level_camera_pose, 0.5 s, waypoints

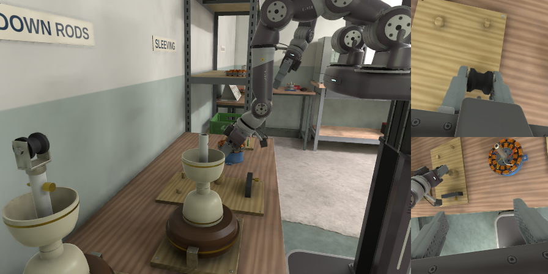R 297 91 1087, -48 84 -26, 15 37 92, 94. L 55 329 851, -57 81 12, 21 0 98, 35. Base. Camera 431, 0 29 96, 100 -1 0
R574523522452584474515537592094 L514582463443581512521500598035 B500500500

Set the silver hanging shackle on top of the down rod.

R574523522451584474515537592094 L514565457443581512521500598025
